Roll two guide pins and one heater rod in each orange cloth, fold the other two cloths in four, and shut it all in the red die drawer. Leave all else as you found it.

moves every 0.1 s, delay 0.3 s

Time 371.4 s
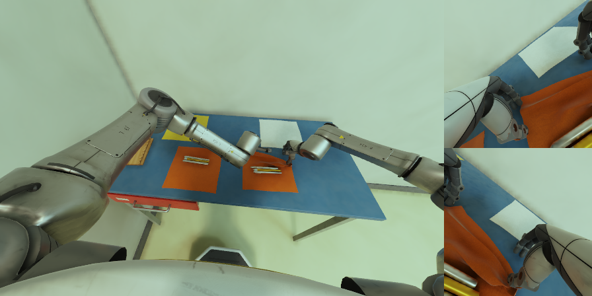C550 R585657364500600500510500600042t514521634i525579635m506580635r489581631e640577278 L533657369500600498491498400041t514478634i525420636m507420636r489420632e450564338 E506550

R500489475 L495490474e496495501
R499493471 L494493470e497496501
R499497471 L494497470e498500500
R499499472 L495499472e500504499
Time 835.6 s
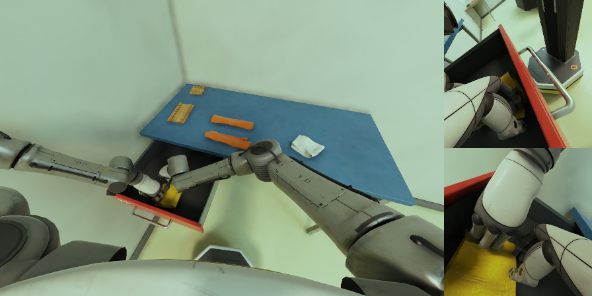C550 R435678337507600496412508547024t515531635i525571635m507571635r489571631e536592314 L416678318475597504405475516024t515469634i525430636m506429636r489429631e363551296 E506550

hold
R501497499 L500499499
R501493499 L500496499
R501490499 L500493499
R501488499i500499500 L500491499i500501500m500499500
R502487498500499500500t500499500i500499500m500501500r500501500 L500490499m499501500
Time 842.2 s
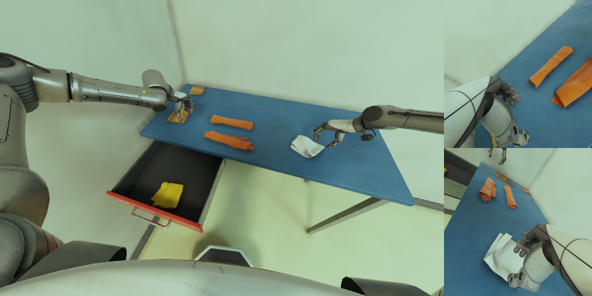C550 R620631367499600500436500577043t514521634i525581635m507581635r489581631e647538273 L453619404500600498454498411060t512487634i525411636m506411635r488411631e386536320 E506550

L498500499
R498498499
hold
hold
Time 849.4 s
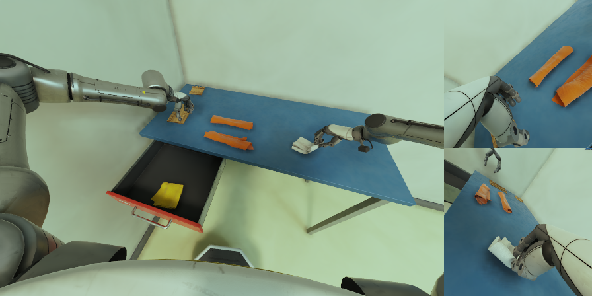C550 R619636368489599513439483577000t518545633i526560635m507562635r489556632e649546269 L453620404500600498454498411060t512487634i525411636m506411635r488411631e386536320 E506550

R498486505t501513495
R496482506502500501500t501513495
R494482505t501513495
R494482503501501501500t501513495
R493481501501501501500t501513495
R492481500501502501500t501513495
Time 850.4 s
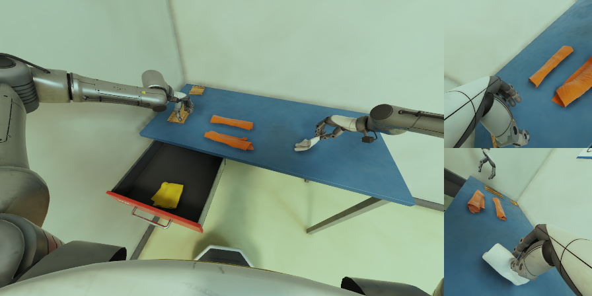C550 R616625372487598516441479578000t518545633i525560635m507561635r489555632e649541268 L453620404500600498454498411060t512487634i525411636m506411635r488411631e386536320 E506550

R488481493500504500500t501513495
R490487494t501513495
R495494497t501513495
Rt501513495
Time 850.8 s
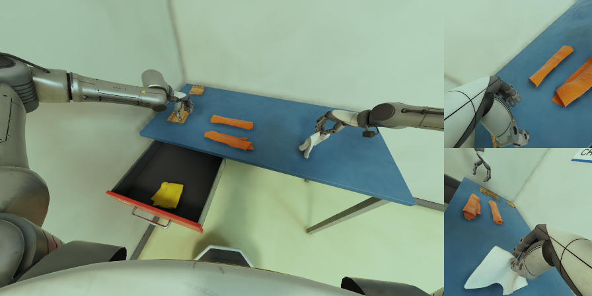C550 R612617371488598517445479581000t518545633i526560635m507561635r489555632e649531266 L453620404500600498454498411060t512487634i525411636m506411635r488411631e386536320 E506550

Rt501513495
Rt501513495
Rt501513495
Rt501513495
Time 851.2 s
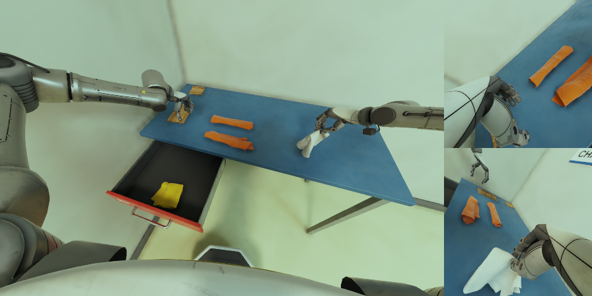C550 R610614370488598517446479582000t518545633i526560635m507561635r489555632e648527266 L453619404500600498454498411060t512487634i525411636m506411635r488411631e386536320 E506550

R499499497t501513495
Rt501513495
Rt501513495
R498499499t501513495
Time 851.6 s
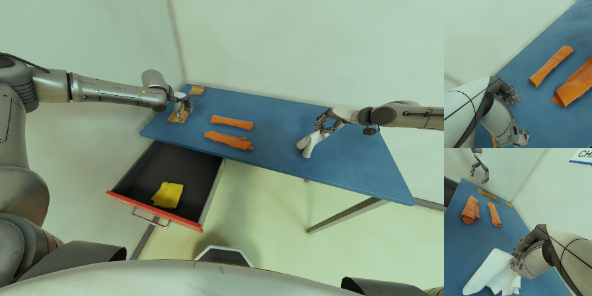C550 R610614370488598517446479582000t518545633i526560635m507561635r489555632e648527266 L453619404500600498454498411060t512487634i525411636m506411635r488411631e386536320 E506550

Rt501513495
Rt501513495
Rt501513495
Rt501513495
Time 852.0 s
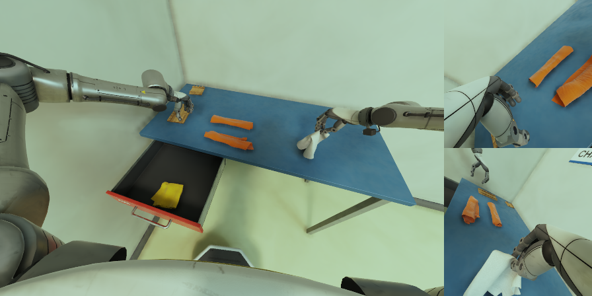C550 R610614369488598517446479582000t518545633i526560635m507561635r489555632e648527265 L453619404500600498454498411060t512487634i525411636m506411635r488411631e386536320 E506550

Rt501513495
Rt501513495
Rt501513495
Rt501513495
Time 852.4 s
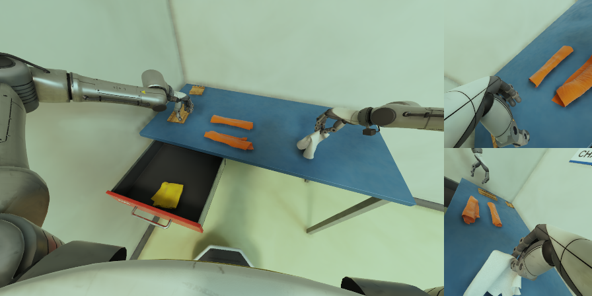C550 R610614369488598517446479582000t518545633i526560635m507561635r489555632e648527266 L453619404500600498454498411060t512487634i525411636m506411635r488411631e386536320 E506550

R496498498500501499500t501513495
R489495496500502499500t501513495
R481493493500502500500t501513495e497491502
R477492492500502501500t501513495e504509495
R474493490500503501500t501513495e509523490
R468491489501505500500t501513495e509528491
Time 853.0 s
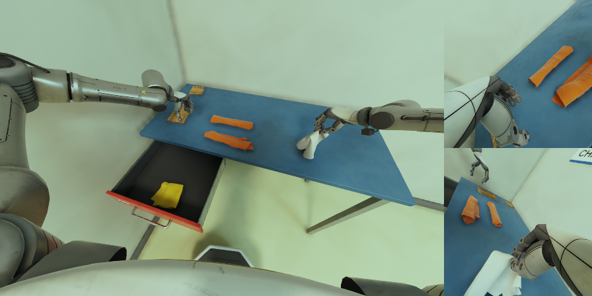C550 R608613369489598517447480582000t518545633i526560635m507561635r489555632e647524266 L453619404499600498454498411060t512487634i525411636m506411635r488411631e385536320 E506550

R461488488501506500500t501513495
R457487488501506501500t501513495
R456488489501506501500t501513495
R457490489501506501500t501513495
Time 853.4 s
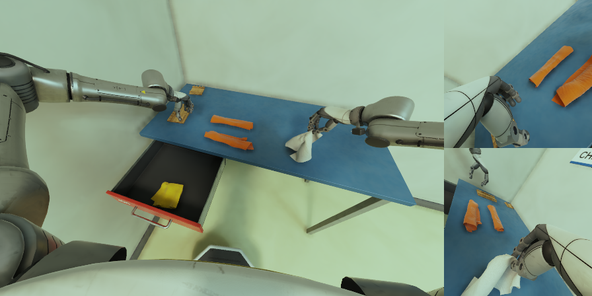C550 R597610365490598517451480585000t518545633i526560635m507561635r489555632e650531262 L453619404500600498454498411060t512487634i525411636m506411635r488411631e386536320 E506550

R457492489501505501500t501513495
R457493490501505501500t501513495
R457494491500506500500t501513495
R457496491500506500500t501513495e485514533
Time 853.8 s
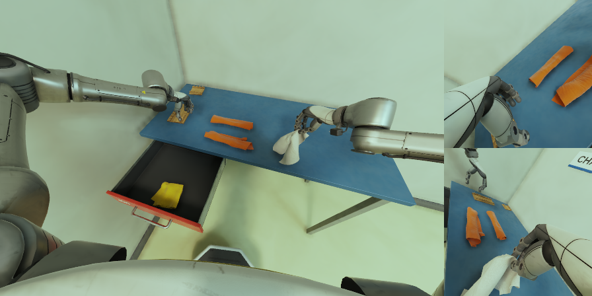C550 R579605361491598520460479589000t518545633i526560635m507561635r489555632e651539264 L453620404500600498454498411060t512487634i525411636m506411635r488411631e386536320 E506550

R456497491501506500500t501513495e484515536
R455499492501506500500t501513495e478518540
R453500492501507500500t501513495e473521543
R452501492501507500500t501513495e465520547
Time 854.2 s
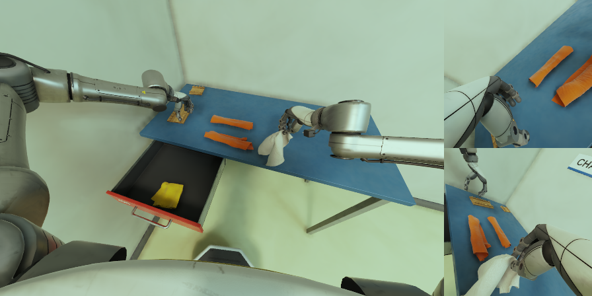C550 R561603357493598521468478592000t518545633i526560635m507561635r489555632e647545274 L453620404500600498454498411060t512487634i525411636m506411635r488411631e386536320 E506550

R451501493501507500500t501513495
R450501493501507500500t501513495
R451502493501507500500t501513495e449518544
R451502493501507500500t501513495e445514541
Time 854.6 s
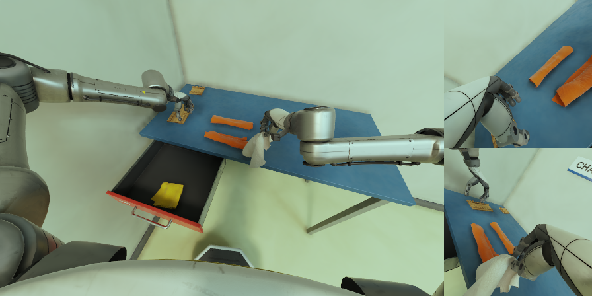C550 R542603354495597523478476594000t518545633i526560635m507561635r489555632e636553292 L453620404500600498454498411060t512487634i525411636m506411635r488411631e386536320 E506550

R452502493501507500500t501513495e444513536
R455502495501507500500t501513495e443512530
R458504496501507500500t501513495e444512524
R461504497501507500500t501513495e449513518
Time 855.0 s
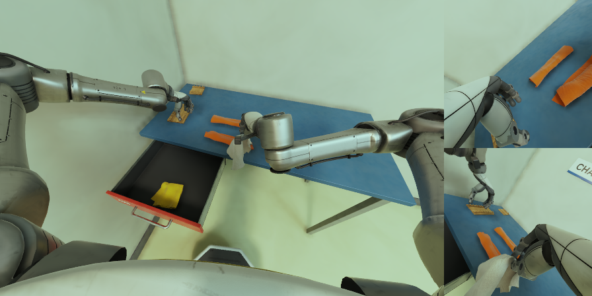C550 R518604351497597525489475596000t518545633i526560635m507561635r489555632e609562314 L453619404500600498454498411060t512487634i525411636m506411635r488411631e386536320 E506550

R465504497502507500500t501513495e452511514
R469505498502507500500t501513495e458510510
R472508499502506500500t501513495e462509507
R474512500503504500500t501513495
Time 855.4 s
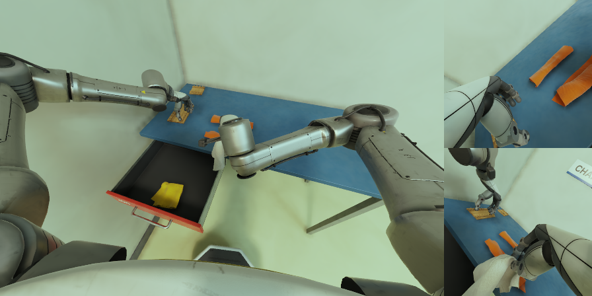C550 R502606350500597526498474597000t518545633i526560635m507561635r489555632e591566321 L453620404500600498454498411060t512487634i525411636m506411635r488411631e386536320 E506550

R475516501504504500500t501513495
R477521501504504500500t501513495
R479525500503503500500t501513495
R481527500503503500500t501513495e475515496
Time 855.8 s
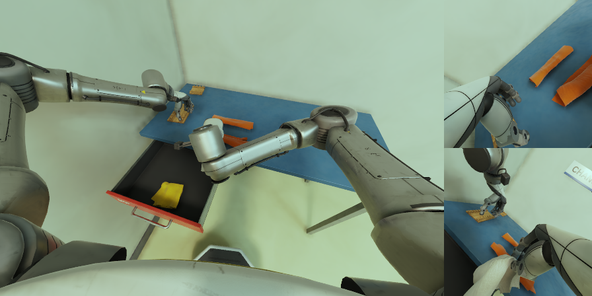C550 R489609351503596529507471595000t518545633i526560635m507561635r489555632e574570325 L453619404500600498454498411060t512487634i525411636m506411635r488411631e386536320 E506550

R484526500504504500500t501513495e477513496
R489525499504503500500t501513495e482514495
R493524499503503500500t501513495e487515494
R496522499503502500500t501513495e491512495
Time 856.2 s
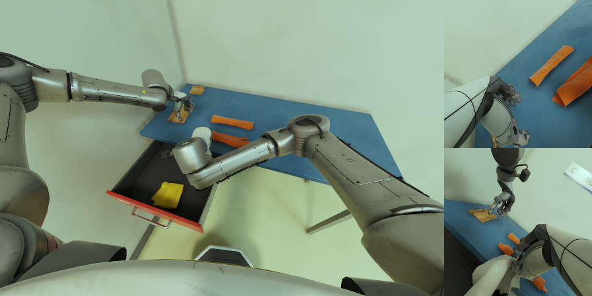C550 R480620352505594533512466593000t518545633i526560635m507561635r489555632e562577324 L453619404500600498454498411060t512487634i525411636m506411635r488411631e386536320 E506550

R498521500503500500500t501513495e494509496
R498520500503499500500t501513495e496509496
R499520501503500500500t501513495e496509496
R500519502503500500500t501513495
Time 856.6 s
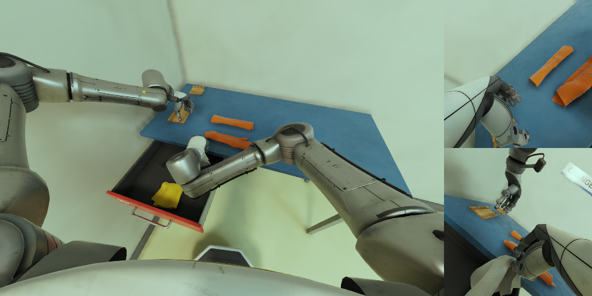C550 R476631352507592538516462591000t518545633i526560635m507561635r489555632e555583321 L453619404500600498454498411060t512487634i525411636m506411635r488411631e387536320 E506550

R500519502503500500500t501513495
R500519502503500500500t501513495e498515492
R501516502t501513495e499514493
R502509501501500500500t501513495
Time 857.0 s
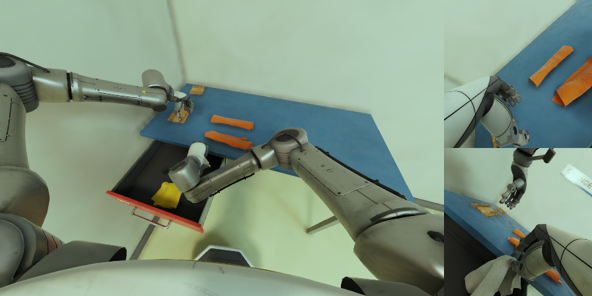C550 R475641354508590542515457589000t518545633i526560635m507561635r489555632e553588319 L453619404500600498454498411060t512487634i525411636m506411635r488411631e387536320 E506550

Rt501513495
Rt501513495
Rt501513495
Rt501513495
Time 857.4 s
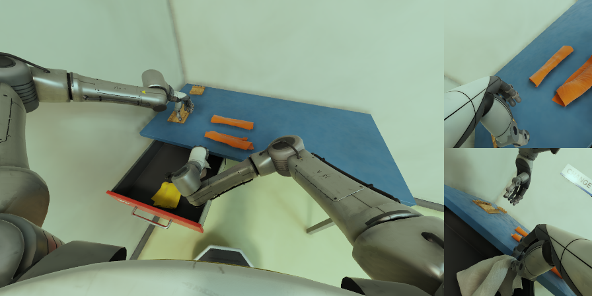C550 R475646355508589544515455588000t518545633i526560635m507561635r489555632e553592317 L453619404500600498454498411060t512487634i525411636m506411635r488411631e387536320 E506550

Rt501513495
R502499499t501513495
R503499499t501513495
Rt501513495
Rt501513495
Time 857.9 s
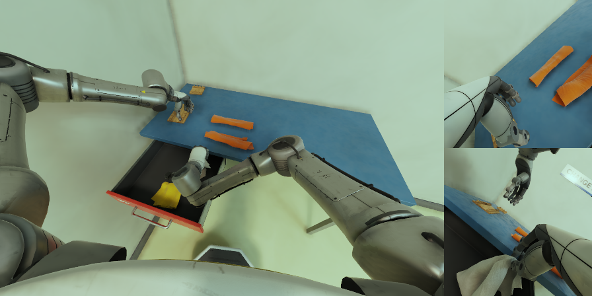C550 R475646355508589544515455588000t518545633i526560635m507561635r489555632e553592317 L453619404500600498454498411060t512487634i525411636m506411635r488411631e387536320 E506550

Rt501513495
Rt501513495
R500501498501500500500t501513495
R500505496t501513495
R499506494501500500500t501513495
R499505493501500500500t501513495
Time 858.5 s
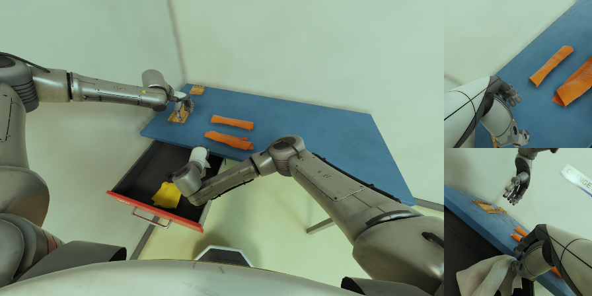C550 R475646355508589545515455588000t518545633i526560635m507561635r489555632e553592317 L453619404500600498454498411060t512487634i525411636m506411635r488411631e387536320 E506550

R498504491t501513495
R498502489t501513495
R498501488t501513495
R499501487t501513495
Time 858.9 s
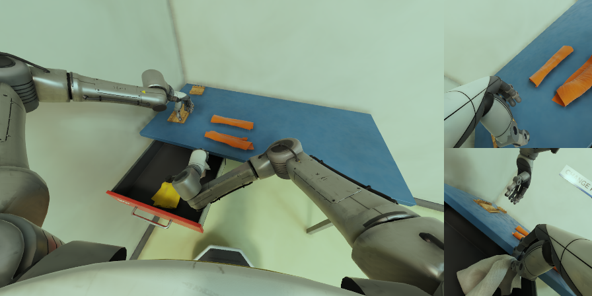C550 R475649353508589546515454587000t518545633i526560635m507561635r489555632e552594316 L453619404500600498454498411060t512487634i525411636m506411635r488411631e387536320 E506550

R498501486t501513495e495502498
R498501486t501513495
R498501487t501513495
R498503488499500500500t501513495
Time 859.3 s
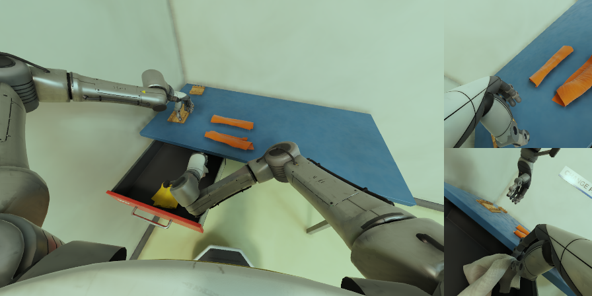C550 R474650348508589546515454587000t518545633i526560635m507561635r489555632e551596315 L453619404500600498454498411060t512487634i525411636m506411635r488411631e387536320 E506550

R499503489498500500500t501513495
R499504489498500500500t501513495
R499505489498500501500t501513495
R499506489497500501500t501513495
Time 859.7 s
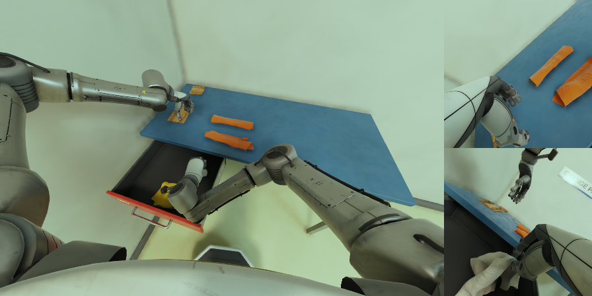C550 R473651343508589545515454588000t518545633i526560635m507561635r489555632e549598313 L453620404500600498454498411060t512487634i525411636m506411635r488411631e387536320 E506550

R499507489t501513495
R499507490498500500500t501513495
R499505492498500500500t501513495e498501499
R500502496t501513495
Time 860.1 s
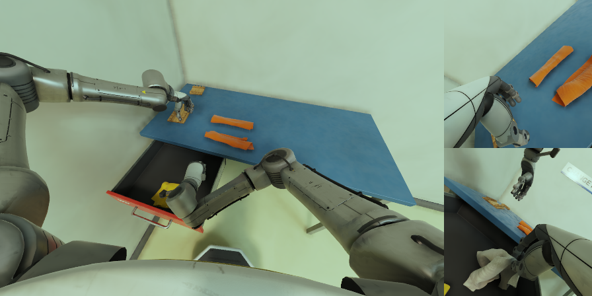C550 R472655338507591542515458589000t518545633i526560635m507561635r489555632e548601311 L453620404500600498454498411060t512487634i525411636m506411635r488411631e387536320 E506550

Rt501513495
Rt501513495
Rt501513495
R502494501499500501500t501513495
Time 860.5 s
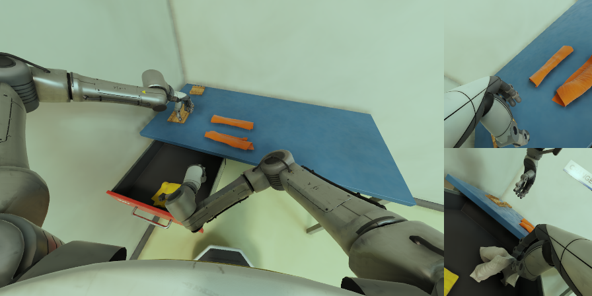C550 R471656336507591540515459590000t518545633i526560635m507561635r489555632e548602311 L453620404500600498454498411060t512487634i525411636m506411635r488411631e387536320 E506550

R502486505498500501500t501513495
R503479508497500501500t501513495
R504477509496500500500t501513495
R505476509496500500500t501513495e507485510
R504475507497500501500t501513495e507484510
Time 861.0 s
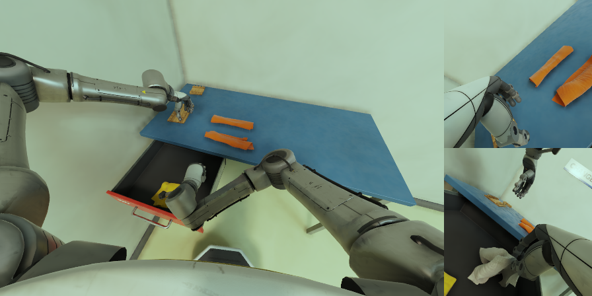C550 R472654337506592538516461591000t518545633i526560635m507561635r489555632e549601312 L453620404500600498454498411060t512487634i525411636m506411635r488411631e387536320 E506550

R504474506497500501500t501513495e507485509
R504473506497500501500t501513495
R504471505497499500500t501513495
R504469504497498500500t501513495
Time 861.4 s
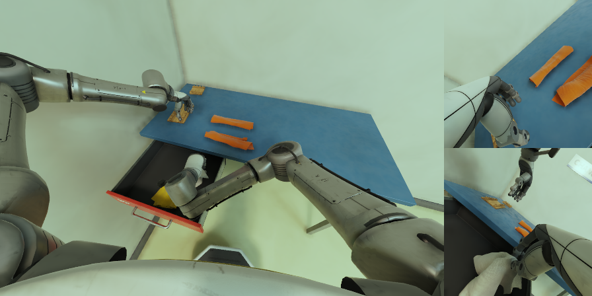C550 R473644341506594533516466593000t518545633i526560635m507561635r489555632e552595315 L453620404500600498454498411060t512487634i525411636m506411635r488411631e387536320 E506550

R504467503497498500500t501513495e507484508
R504465503497498501500t501513495e507476511
R505464503497498501500t501513495e507463515
R505464503497498500500t501513495e506454516
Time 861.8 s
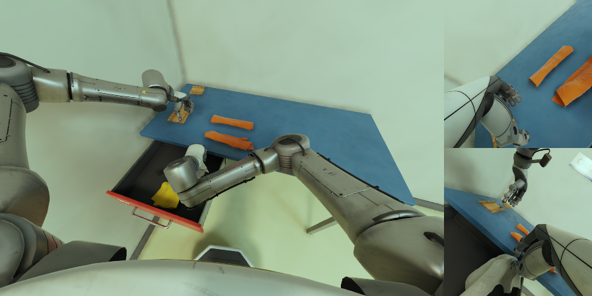C550 R474630343504596528514472595000t518545633i526560635m507561635r489555632e556588319 L453620404500600498454498411060t512487634i525411636m506411635r488411631e387536320 E506550

R506464503497498500500t501513495e507449515
R506466503497498500500t501513495e507449512
R508467503497497500500t501513495e511448509
R511468504498495500500t501513495e518445506
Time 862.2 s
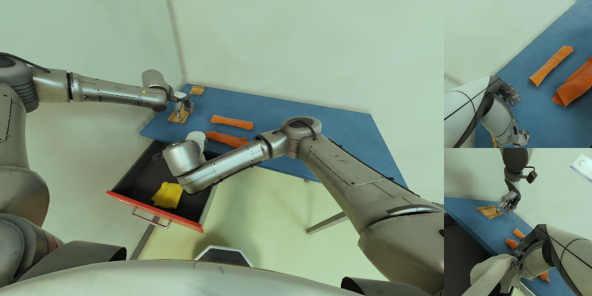C550 R476618345503597524512476596000t518545633i526560635m507561635r489555632e558575324 L453620404500600498454498411060t512487634i525411636m506411635r488411631e387536320 E506550

R516469504498493500500t501513495e526450502
R522468504497492500500t501513495e535465499
R527469504497491500500t501513495e542475495
R532470504498491500500t501513495e548480492
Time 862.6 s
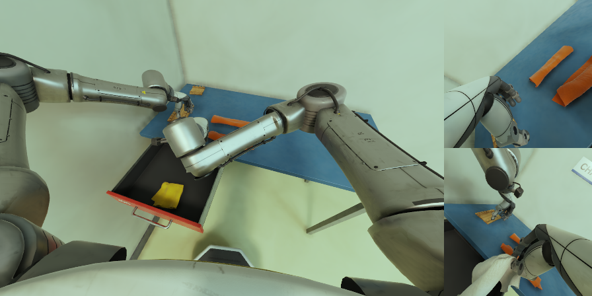C550 R479604347502598521507479598000t518545633i526560635m507561635r489555632e563553328 L453620404500600498454498411060t512487634i525411636m506411635r488411631e387536320 E506550

R535472505498491500500t501513495e549483488
R536477505498491500500t501513495e549490485
R536483505498491500500t501513495e549499483
R535489506498491500500t501513495
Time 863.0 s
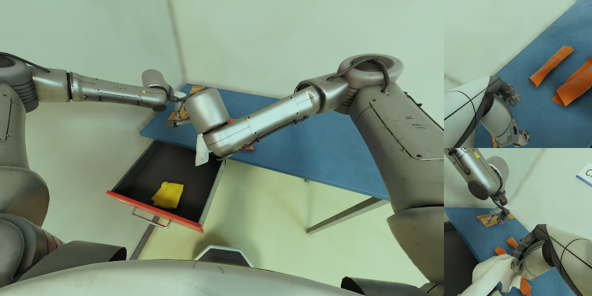C550 R490591349499598517494483598000t518545633i526560635m507561635r489555632e580539326 L453620404500600498454498411060t512487634i525411636m506411635r488411631e386536320 E506550

R535494507498491500500t501513495
R534498508499492500500t501513495
R534499508499493500500t501513495
R534499509499493500500t501513495
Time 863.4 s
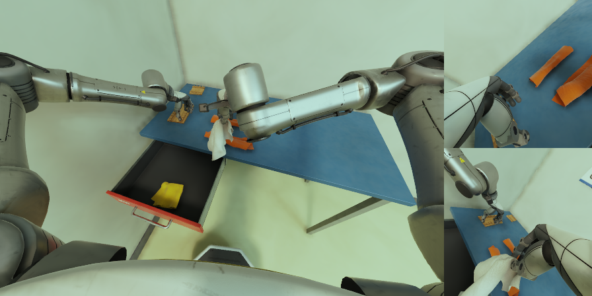C550 R504584351497599514481485597000t518545633i526560635m507561635r489555632e600537319 L453619404500600498454498411060t512487634i525411636m506411635r488411631e386536320 E506550

R535499509499492500500t501513495
R535499510499492499500t501513495e532496474
R536499511499493499500t501513495e527495475
R537499512499493500500t501513495e525494474
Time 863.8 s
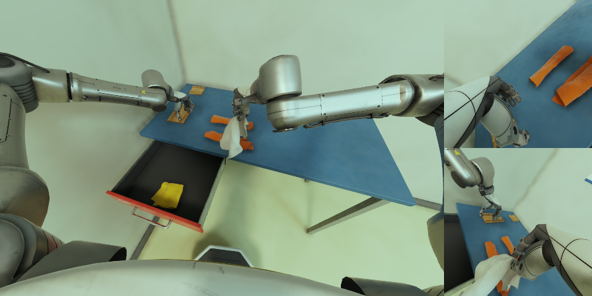C550 R518583356496599512469487594000t518545633i526560635m507561635r489555632e617537310 L453620404500600498454498411060t512487634i525411636m506411635r488411631e386536320 E506550

R537500512499493500500t501513495
R538499513499493500500t501513495
R538499514499493500500t501513495
R538499514499493500500t501513495
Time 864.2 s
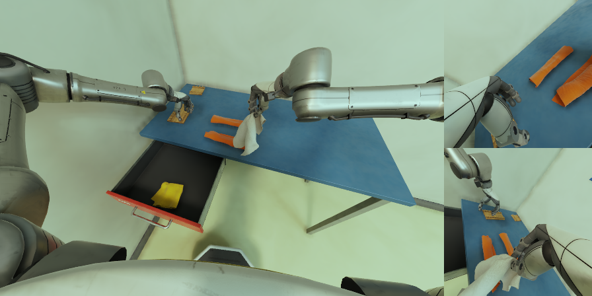C550 R533583361496599510458489590000t518545633i526560635m507561635r489555632e630535298 L453620404500600498454498411060t512487634i525411636m506411635r488411631e386536320 E506550

R529499510499495499500t501513495
R513498504t501513495
R502498500500499500500t501513495
Rt501513495
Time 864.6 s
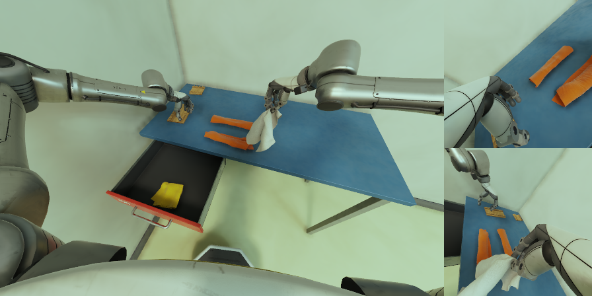C550 R549583367495600508449491585000t518545633i526560635m507561635r489555632e637533288 L453619404500600498454498411060t512487634i525411636m506411635r488411631e386536320 E506550

Rt501513495
Rt501513495
Rt501513495
R500500499t501513495
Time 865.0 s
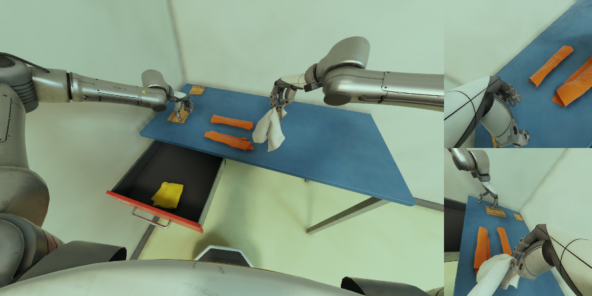C550 R553583368495600507447491584000t518545633i526560635m507561635r489555632e638532286 L453619404500600498454498411060t512487634i525411636m506411635r488411631e386536320 E506550

R499501498t501513495
Rt501513495
Rt501513495
R500499499t501513495
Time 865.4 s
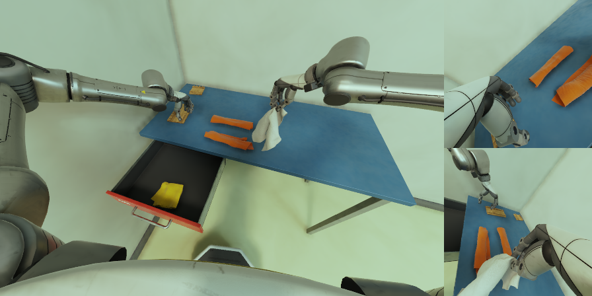C550 R553583368495600507447491584000t518545633i526560635m507561635r489555632e638532287 L453619404500600498454498411060t512487634i525411636m506411635r488411631e386536320 E506550

Rt501513495
Rt501513495
Rt501513495
Rt501513495
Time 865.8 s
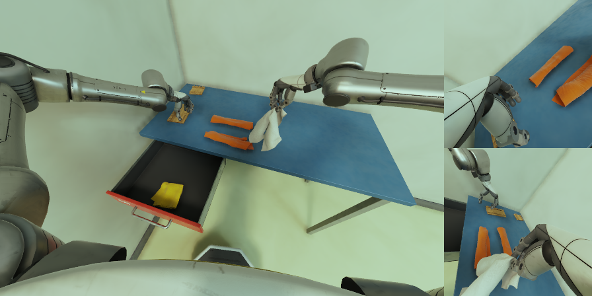C550 R553583368495600507447491584000t518545633i526560635m507561635r489555632e638532287 L453619404500600498454498411060t512487634i525411636m506411635r488411631e386536320 E506550

Rt501513495
Rt501513495
Rt501513495
Rt501513495
